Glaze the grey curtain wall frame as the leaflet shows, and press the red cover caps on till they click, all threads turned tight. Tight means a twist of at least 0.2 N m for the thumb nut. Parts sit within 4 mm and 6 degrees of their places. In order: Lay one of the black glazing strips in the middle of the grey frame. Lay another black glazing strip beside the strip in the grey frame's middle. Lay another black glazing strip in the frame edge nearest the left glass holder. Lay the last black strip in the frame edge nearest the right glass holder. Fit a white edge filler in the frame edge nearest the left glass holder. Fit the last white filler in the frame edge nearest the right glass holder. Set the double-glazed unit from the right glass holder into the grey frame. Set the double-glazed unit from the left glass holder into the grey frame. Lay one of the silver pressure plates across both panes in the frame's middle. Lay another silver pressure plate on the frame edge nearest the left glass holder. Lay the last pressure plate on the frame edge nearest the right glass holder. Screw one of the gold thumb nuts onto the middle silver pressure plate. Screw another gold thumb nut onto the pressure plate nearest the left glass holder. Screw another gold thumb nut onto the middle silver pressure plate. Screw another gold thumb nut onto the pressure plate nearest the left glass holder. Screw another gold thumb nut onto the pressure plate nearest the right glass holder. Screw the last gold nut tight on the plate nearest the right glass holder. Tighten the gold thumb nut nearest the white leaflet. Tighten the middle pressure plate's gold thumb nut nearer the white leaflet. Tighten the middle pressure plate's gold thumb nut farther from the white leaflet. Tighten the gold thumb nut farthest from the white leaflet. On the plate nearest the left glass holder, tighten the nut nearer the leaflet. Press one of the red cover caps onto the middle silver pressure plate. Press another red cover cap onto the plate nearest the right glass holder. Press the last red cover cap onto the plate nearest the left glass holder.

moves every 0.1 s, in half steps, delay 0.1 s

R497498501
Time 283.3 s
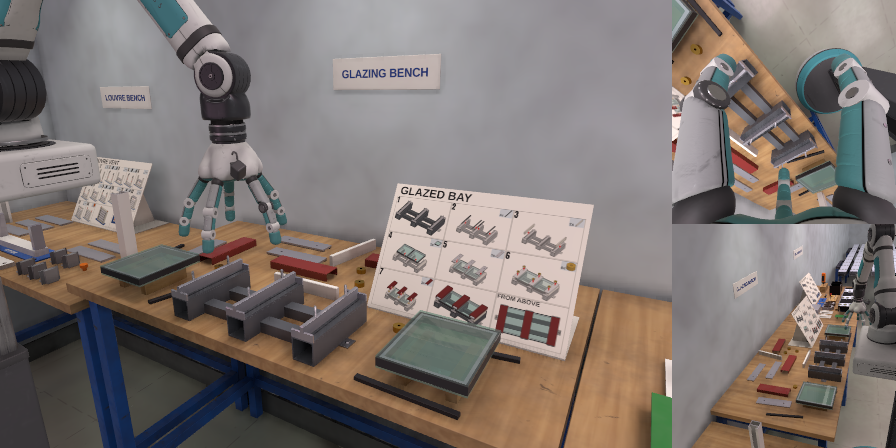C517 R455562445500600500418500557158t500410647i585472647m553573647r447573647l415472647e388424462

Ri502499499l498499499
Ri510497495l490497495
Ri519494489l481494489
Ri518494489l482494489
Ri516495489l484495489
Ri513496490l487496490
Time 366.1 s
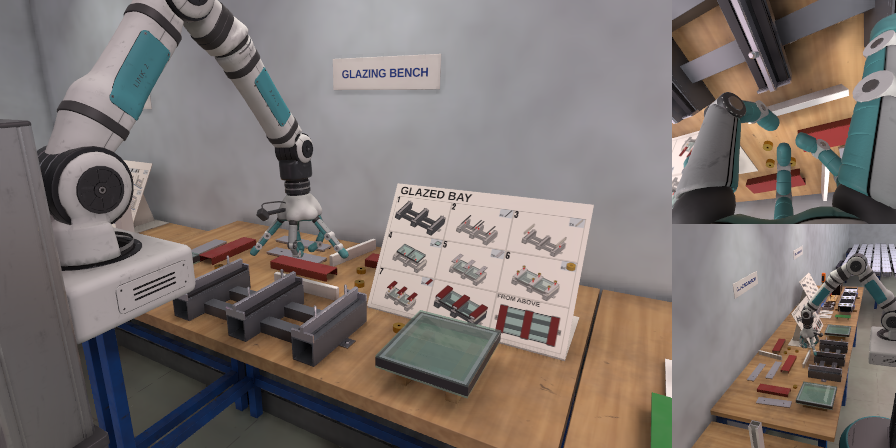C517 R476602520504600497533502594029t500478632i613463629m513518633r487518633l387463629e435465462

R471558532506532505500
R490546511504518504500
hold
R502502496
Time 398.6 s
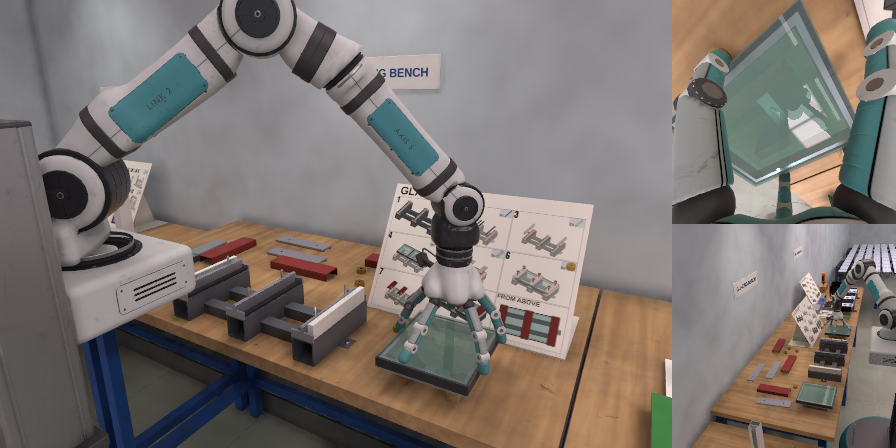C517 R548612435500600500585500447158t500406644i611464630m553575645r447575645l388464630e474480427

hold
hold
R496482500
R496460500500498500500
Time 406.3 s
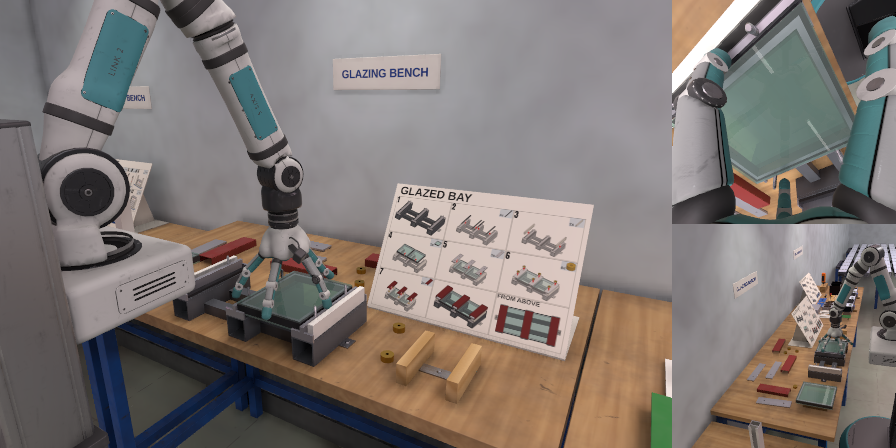C517 R473607473501600501415501553158t500405644i612464630m561586638r440585639l395466636e433455442

Rm497496503
hold
hold
R498490499
R498480499
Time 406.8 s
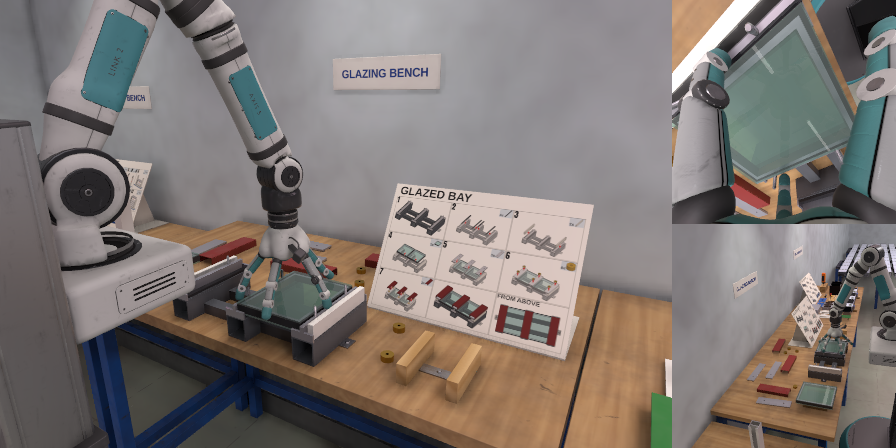C517 R473607473501600501415501553158t500405644i612464630m557581642r443580642l395466636e433455442

R498464499
R492452503l494498494
R460460523m501499500
R423478547r500499501
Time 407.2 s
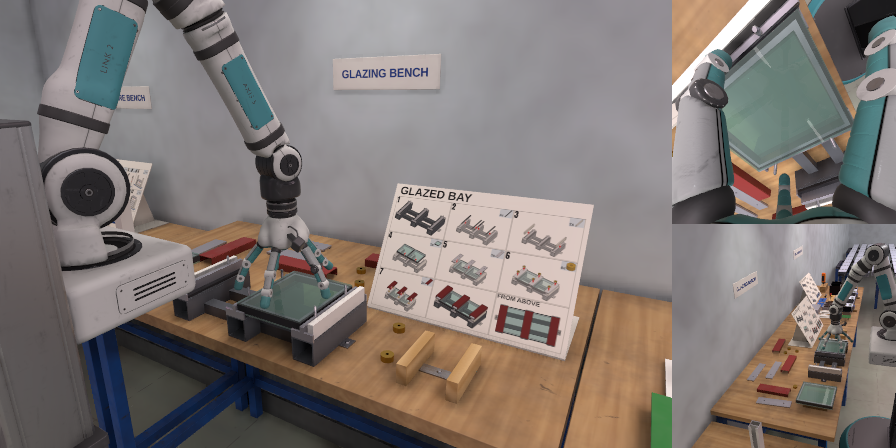C517 R472600474501600501415501553158t500406645i612464630m557581642r443580642l395466636e428452438

R403490561499500502500l494498494
R397494565l494498494
R395498564
R394498566l494498494
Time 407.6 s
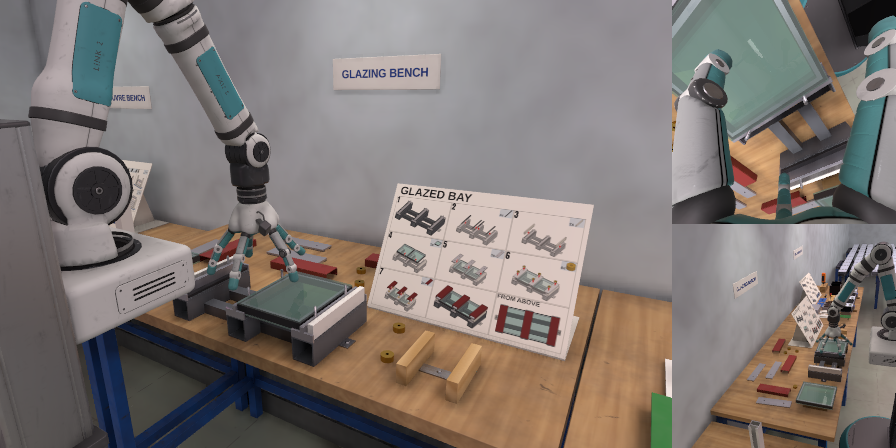C517 R453597486501600500415501553158t500406645i612464630m558580642r443579643l392465634e419450438

R394498566l494498494
R394498566
R397500565l494498494
R397500565l494498494
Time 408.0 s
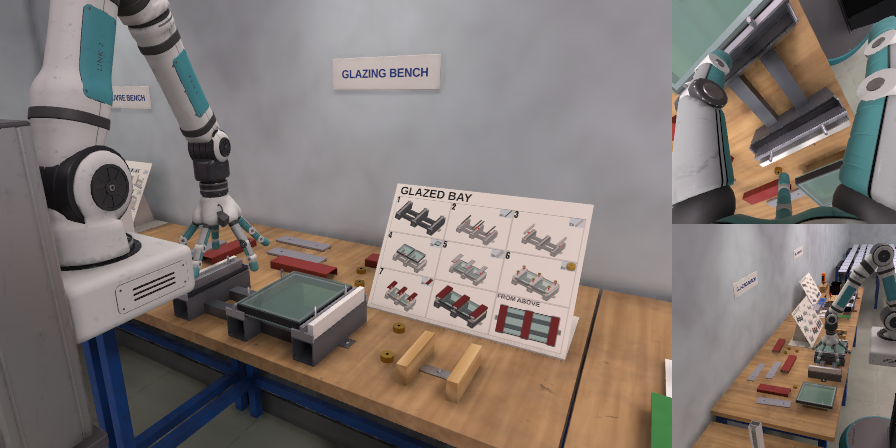C517 R431596500501600500415501553158t500406645i612464630m558580642r443579643l390465632e412451443

R395500564l494498494
R394500566l494498494
R396500567l494498494
R396500567501502503500
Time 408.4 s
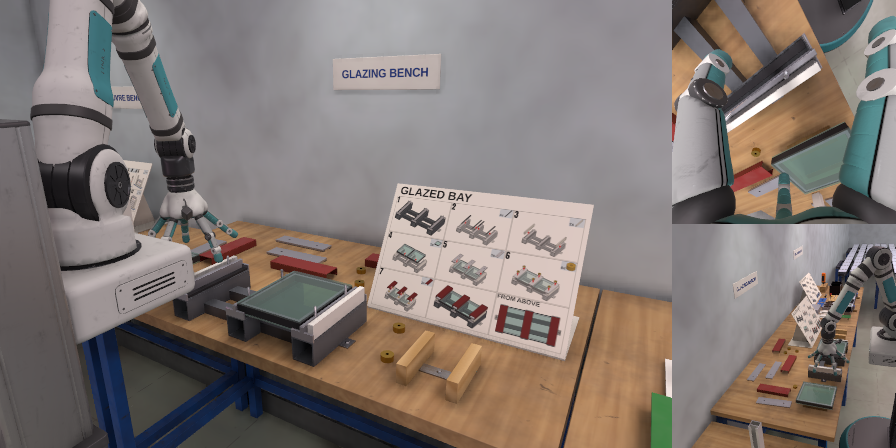C517 R408597514501600500415501553158t500406645i612464630m558580642r443579643l387463629e406453452

R396502567l498499498
R397506565
R400516562
R408526555l501500501
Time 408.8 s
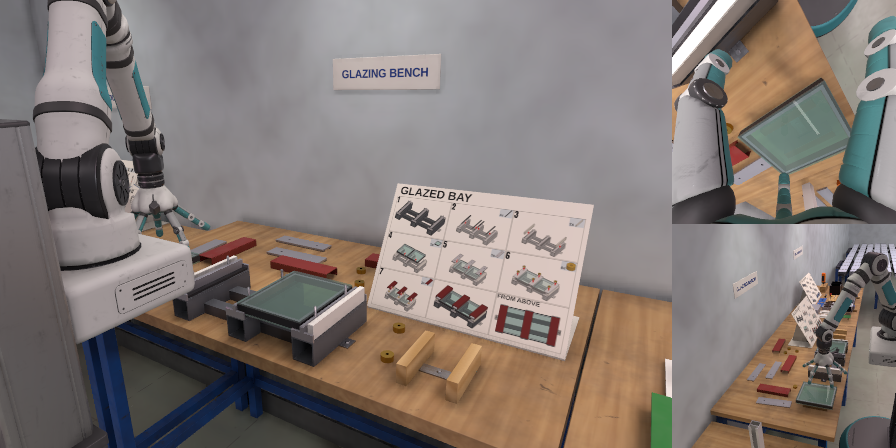C517 R386597528501600500416501554158t500406645i612464630m558580642r443579643l383462625e397458462

R433534541
R462536523
R485524508
hold
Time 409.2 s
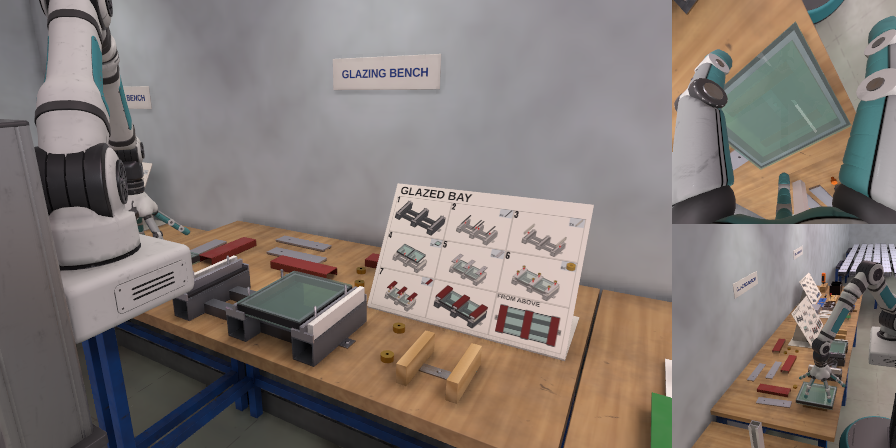C517 R371604538501600500416501554158t500406645i612464630m558580642r443579643l384462625e390466472

R501498498
hold
Rt500493496m504506496r495506496
Rt500488493r495507495
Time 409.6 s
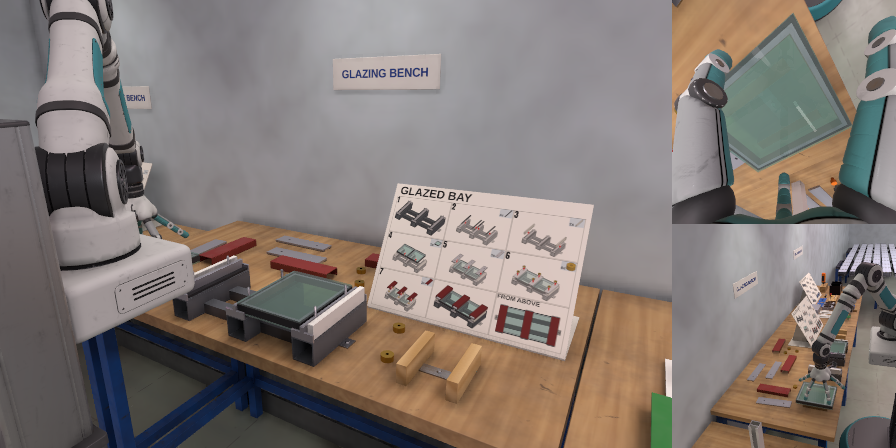C517 R370606538500600500416500554158t500406645i612464630m558580642r443579643l384462626e389467473

Rr495506495
hold
Rm501501499
hold
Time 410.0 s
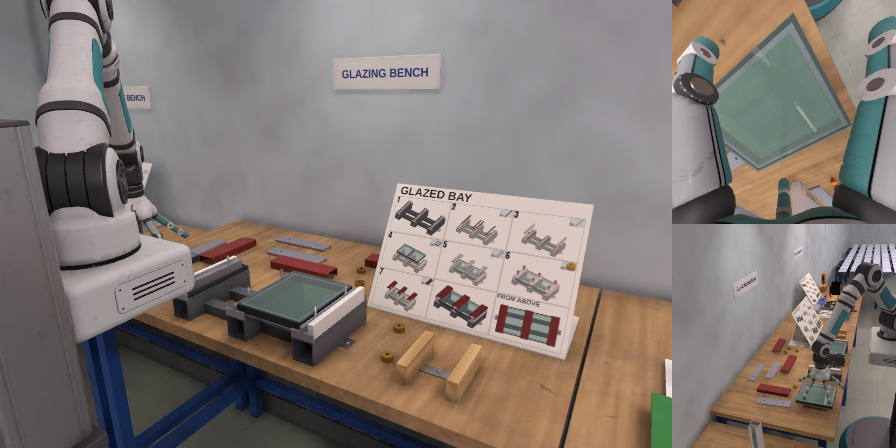C517 R370606538500600500416500554158t500395638i612464630m562585638r438585638l384462626e389467473

hold
hold
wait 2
R500514500
R501528503
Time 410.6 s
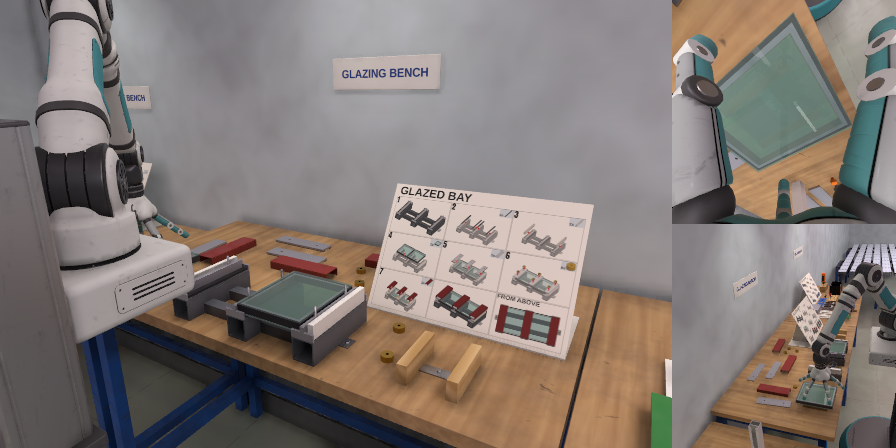C517 R370606538500600500416500554158t500394638i612464630m562586638r438586638l384462626e389467473

R501534503
R500530500
R500518496
hold
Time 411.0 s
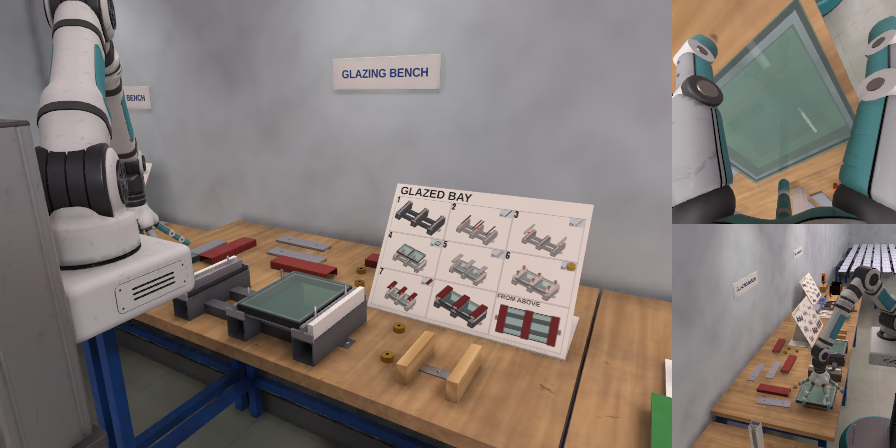C517 R370612539500600500416500554158t500394638i612464630m563586638r438586638l384462626e388470477

hold
hold
R501498498t500518509i501500499m489486509r511485509l503501503
Rt500521509m487483509r513483509
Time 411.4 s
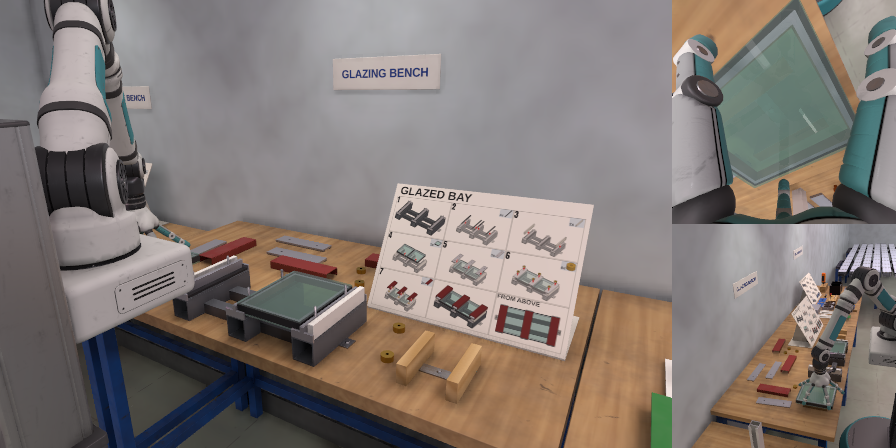C517 R370613539500600500416500554158t500394638i612464630m562586638r438585638l384462626e388471477

Rl503501503
Rt500506504m496494503r504494503
Rt500520508i499500502m491485507r510484507l504501503
Rt500536509i497501503m483474508r518473508l506502505
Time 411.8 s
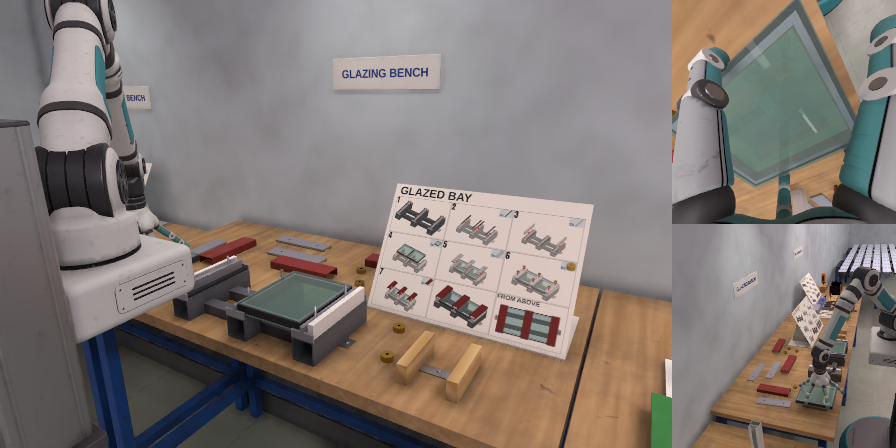C517 R370613539500600500416500554158t500404643i613464629m554576644r446576644l387463629e388471477

Rt500549508i494502505m476465508r524464508l506502505
Rt500549507i494502505r523464507l506502505
Ri494502505m478465507l506502505
Rt500547507i494502505m479464507r522463507l506502505
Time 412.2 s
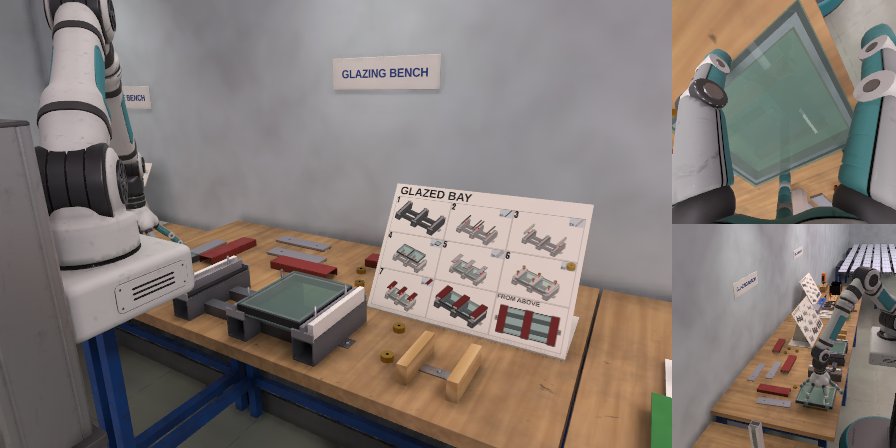C517 R370613539501600500416501554158t500406645i607465634m552575645r448575645l393465634e388471477

Ri504498495r521463507l496499497
Ri507498493l493498494
Rl491497491
Rl494498494
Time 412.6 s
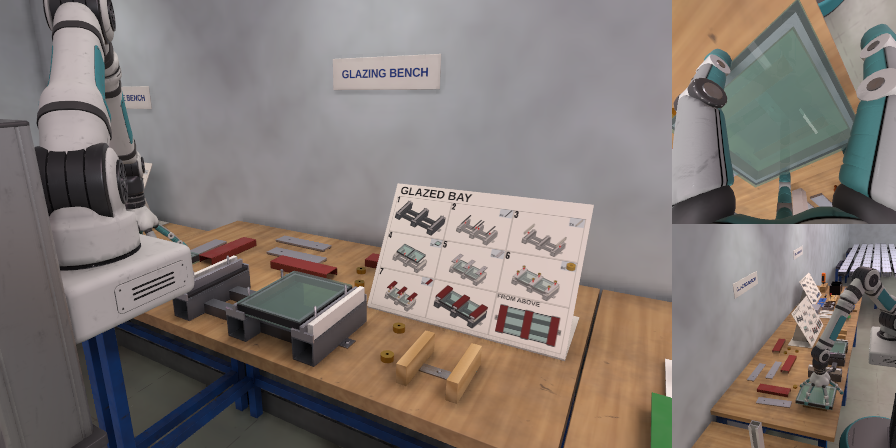C517 R370613539501600500416501554158t500405645i609465631m552575645r448575645l390464631e388471477

Rl499500499
R502502496501500503500l502501502
Rl503501503
hold
hold
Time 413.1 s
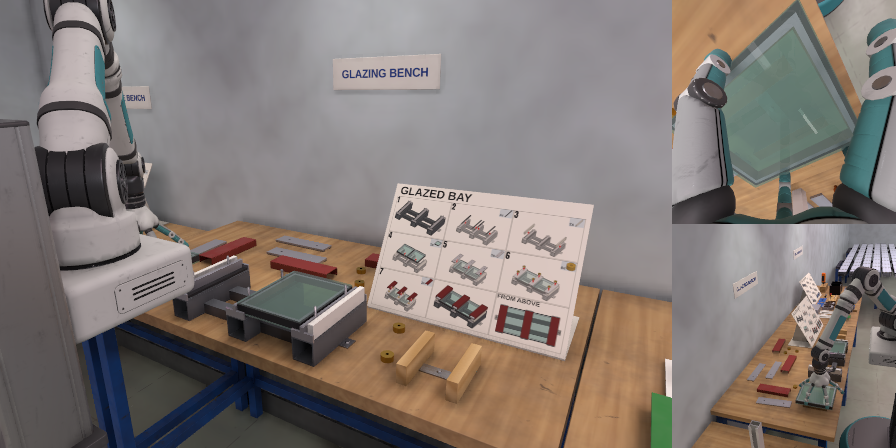C517 R370613539501600500416501554158t500405645i610464630m552575645r448575645l388464630e388471477

hold
R502482496
R502458496
R504428497
R508406493
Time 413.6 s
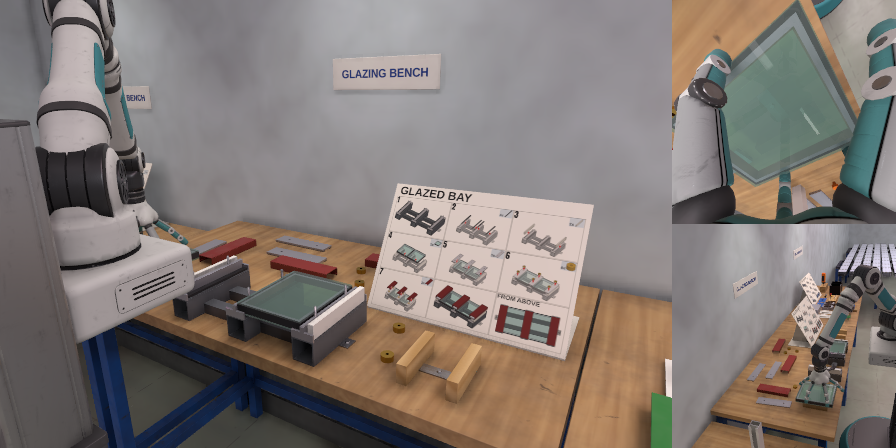C517 R370608539500600500416500554158t500405645i610464630m552575645r448575645l389464630e389469475

R534412477
R563432458
R583456445
R588472443
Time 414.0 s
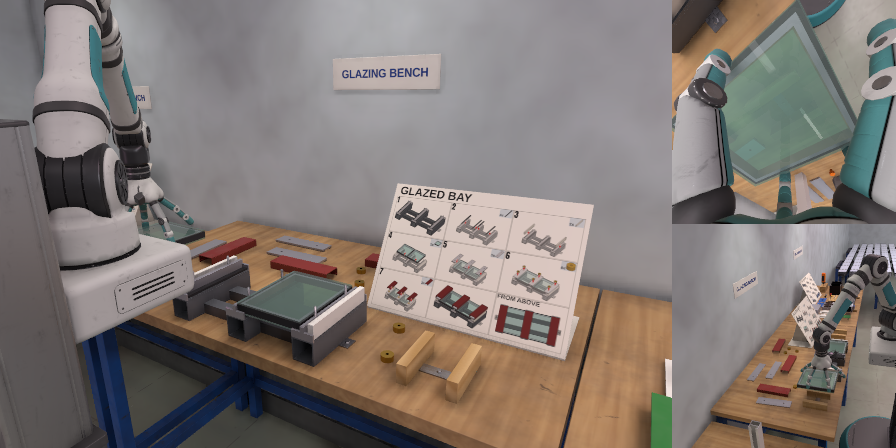C517 R379592533499600500416499554158t500405645i611464630m552575645r448575645l389464630e395459463

R590484440
R590490440
R590492440
R592494440
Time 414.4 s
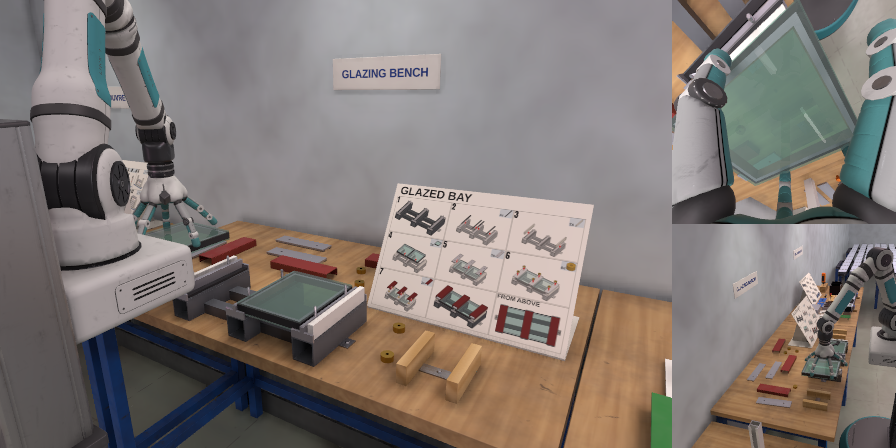C517 R399590521499600500416499554158t500405645i611464630m552575645r448575645l389464630e402453452

R593494439
R593496439
R591496438
R590498440
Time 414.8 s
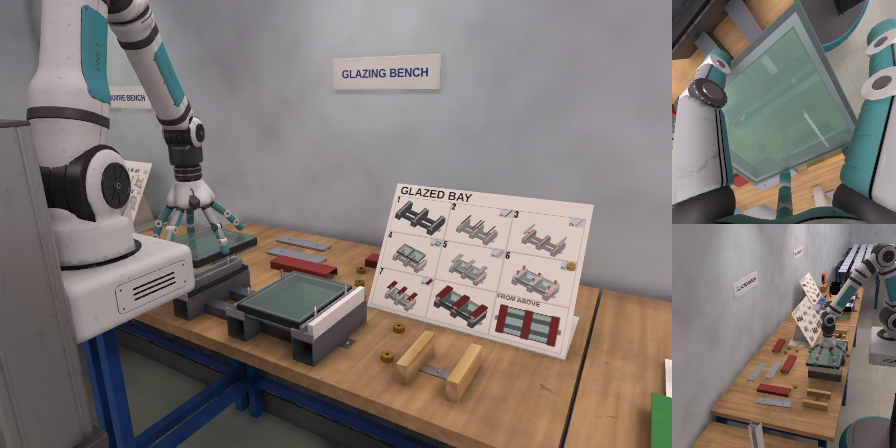C517 R418590508499600500416499554158t500405645i611464630m552575645r448574645l389464630e408451443

R586500444499500497500
R576504450
R550518467
R523528485
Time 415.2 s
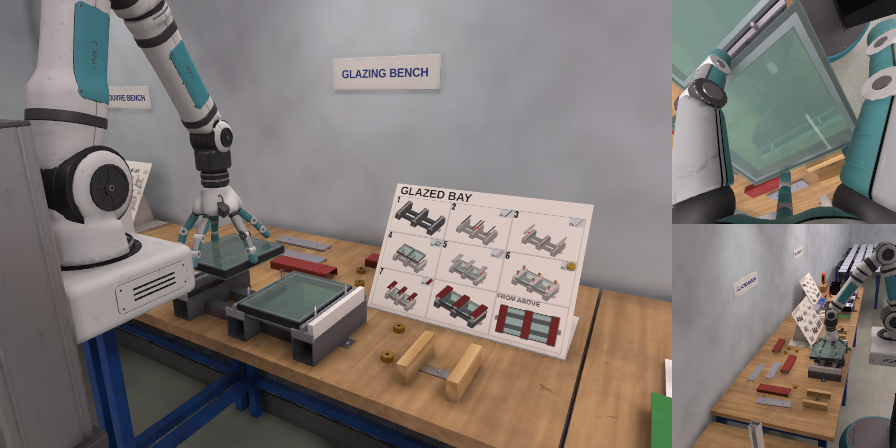C517 R435592497499600500416499554158t500405645i611464630m552575645r448574645l389464630e412449438

R507520495
hold
R501494498
hold
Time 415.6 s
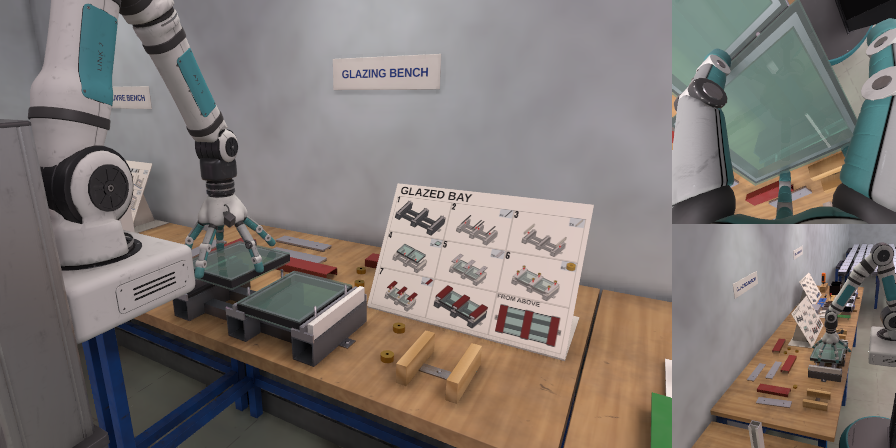C517 R437596496500600500416500554158t500405645i611464630m552575645r448574645l389464630e414451441

R501494498501500498500
R501496498502500496500
R499498497504500496500
R499500497
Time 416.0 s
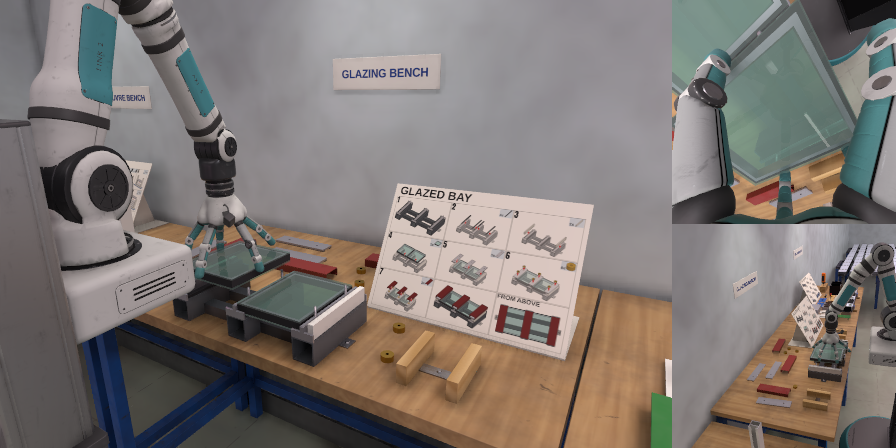C517 R437596496501600500416501554158t500405645i611464630m552575645r448574645l389464630e414451441

R501502498
R501504498501500498500
R502506496
R500506496
